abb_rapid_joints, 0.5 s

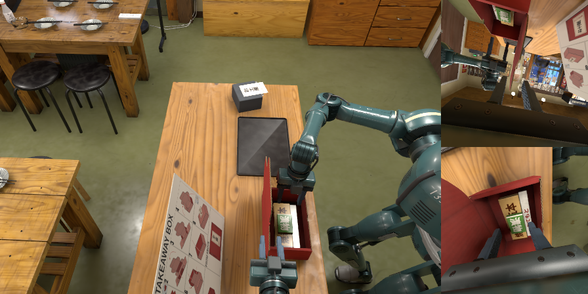R joints 91 22 -78 90 -89 92 -19, 488 -32 971, 7 16 -98, -100 7 -6, 56. L joints 98 42 -99 56 -7 79 -87, 578 166 1085, -5 -97 -24, 100 -5 0, 32. Torso joints 326. Base. Camera 703 553 1940, 1 -64 -77, -100 -1 0
T_ROB_R: MoveAbsJ [90.9,22.5,-77.7,90.0,-89.3,92.4,-18.6], vmax, fine, tool0;
T_ROB_R: g_MoveTo 56.4;
T_ROB_L: MoveAbsJ [97.9,41.9,-98.9,56.4,-7.4,79.2,-86.9], vmax, fine, tool0;
T_ROB_L: g_MoveTo 32.5;
Set_torso [326.0];
Set_base [0.0,0.0,0.0];

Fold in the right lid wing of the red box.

T_ROB_R: MoveAbsJ [76.4,52.1,-61.7,98.4,-74.1,76.4,-39.0], vmax, fine, tool0;
T_ROB_R: g_MoveTo 53.4;
T_ROB_L: MoveAbsJ [97.9,41.7,-98.9,56.7,-7.5,78.8,-86.8], vmax, fine, tool0;
Set_base [0.0,-0.1,0.0];
